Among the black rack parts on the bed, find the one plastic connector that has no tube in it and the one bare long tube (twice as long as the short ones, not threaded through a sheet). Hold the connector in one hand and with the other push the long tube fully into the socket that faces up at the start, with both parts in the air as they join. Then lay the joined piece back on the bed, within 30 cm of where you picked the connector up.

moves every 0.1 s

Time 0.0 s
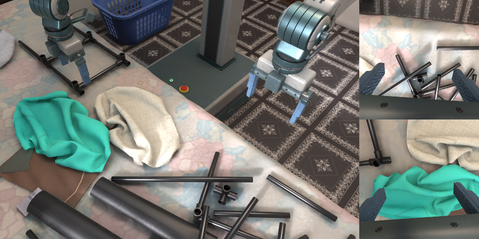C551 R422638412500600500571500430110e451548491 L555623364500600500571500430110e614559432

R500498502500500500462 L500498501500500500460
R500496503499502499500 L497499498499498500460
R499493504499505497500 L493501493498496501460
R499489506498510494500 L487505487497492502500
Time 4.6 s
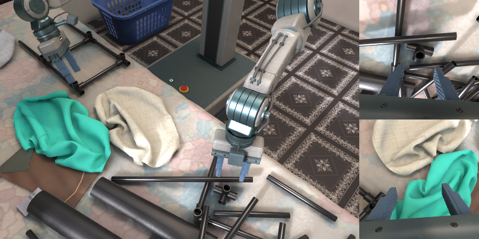C551 R419646417533591476511471405072e450588506 L532658337495598480597500477047e579595426

L500501501
L500509501
L500519500
L500529500
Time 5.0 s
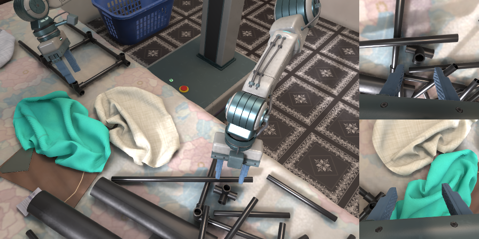C551 R419646417533591476511471405072e450588506 L532662337495598480597500477047e578595426

L500533499
L500530499
L500524498
L500520498
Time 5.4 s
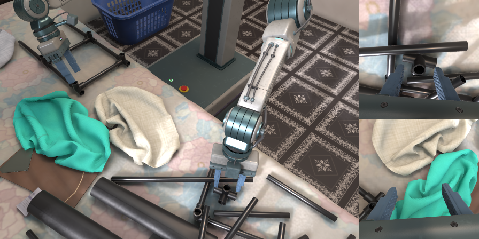C551 R419646417533591476511471405072e450588506 L532672336495598480597500477047e573596426

L500516498
L500510498
hold
L500500501
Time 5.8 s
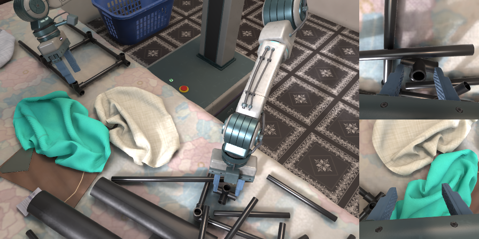C551 R419646417533591476511471405072e450588506 L532676335495598480597500477047e570596425

L500498502500500500460
L500498502500500500460
L500498501500500500460
hold
hold
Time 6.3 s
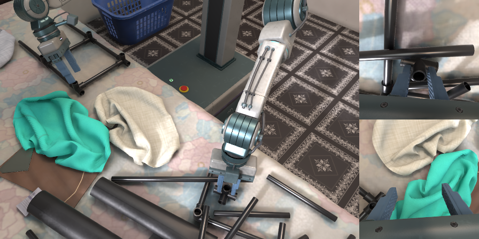C551 R419646417533591476511471405072e450588506 L532676335495598480597500477023e570596425

L500498501500500500474
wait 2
L500495501
L500484500
R501499501499500499500 L500471499
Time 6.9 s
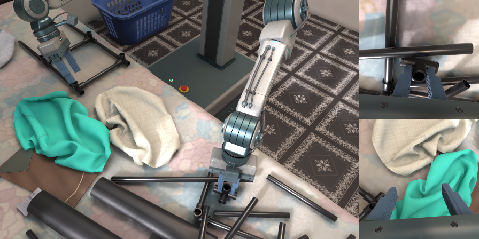C551 R419646417533591476511471405072e450588506 L532674335495598480597500477023e570596425

R505498499498502496500 L499457499
R510498497496505492500 L495449500
R516497494494508488500 L485447507500502500500
R519497491493510484500 L474450515500504500500
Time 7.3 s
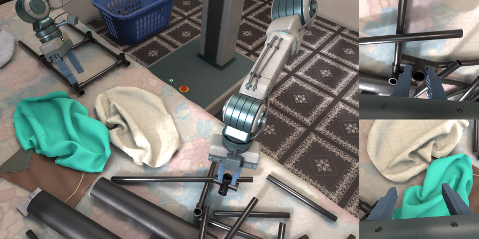C551 R422646415540587470502466406072e450589507 L529659335495598480597500476023e575595425

R521496490492511482500 L462459525500507500500
R521494490492512480500 L452468533500509500500
R520492490492512479500 L447474537500510500500
R517490490493512479500 L444477539500510500500
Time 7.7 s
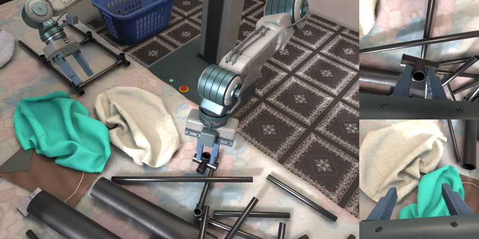C551 R429644411553573457482460410072e451591509 L514649345493598480594500467023e572598429

R516489491493512479500 L444477539500510500500
R514488492493512479500 L444477539500510500500
R512486493494512479500 L444477539500509500500
R510485493494512479500 L444478539500509500500
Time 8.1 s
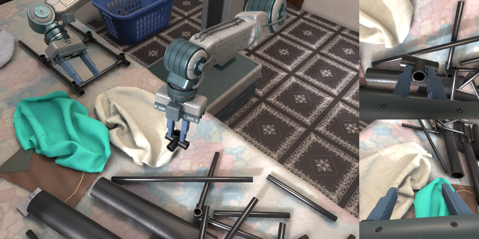C551 R433641408561556445461461417072e451593512 L496642358491598481590499457023e561603435

R507484494494512478500 L444478540500510500500
R506484495495512478500 L444478539500510500500
R503483495495512478500 L444477539500510500500
R501483496495511478500 L444478539501510500500
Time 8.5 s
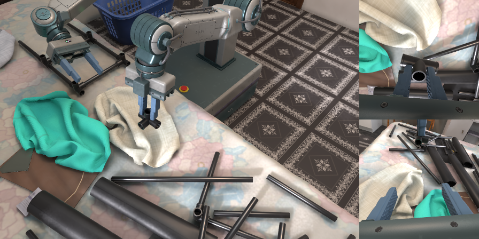C551 R435637406565540435443468424072e451596515 L480636368490598482586499448023e545605442

R499482497495511478500 L444477540501510500500
R497483498496511478500 L444478540500510500500
R496482499496511478500 L444478540500510501500
R494483500496511478500 L445477539500510501500
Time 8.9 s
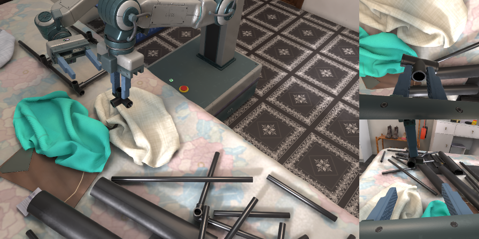C551 R434631405563518424426482435072e451598517 L459628383487598484578500438023e528605451

R492483501496510479500 L447478538500509500500
R491485501497509480500 L450479535500509500500
R492488501497507484500 L459484530500507500500
R495491501498505488500 L469487522500505500500
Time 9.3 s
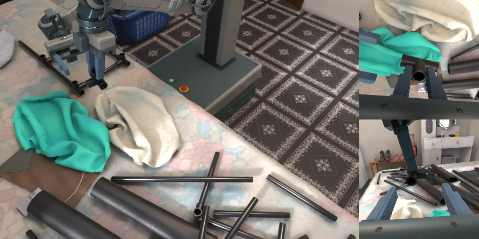C551 R432627405558504419419496442072e452600520 L445623392486598485573500431023e514601459

R497494501 L482492513500503500500
hold
L498497502
hold
hold
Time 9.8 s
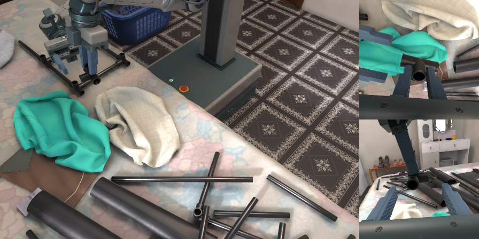C551 R431626405556500417417500444072e452600521 L440621395486598486571500429023e509599462

hold
hold
R502498500 L501499501
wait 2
L501499500
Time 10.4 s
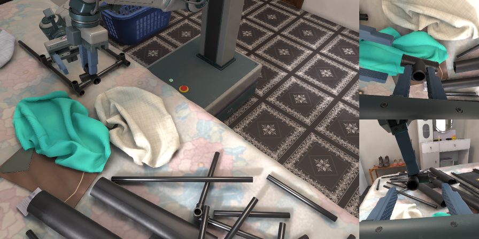C551 R431626405556500417417500444072e452600521 L440621396486598486571500429023e510599462

hold
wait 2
R508498490
R516498480
R521498472
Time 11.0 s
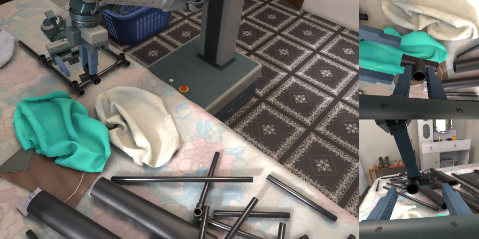C551 R433626402556500417417500444072e453599519 L440621395486598485571500429023e510599462

R521499471
R519499474500499500500
R516498479
R511498486
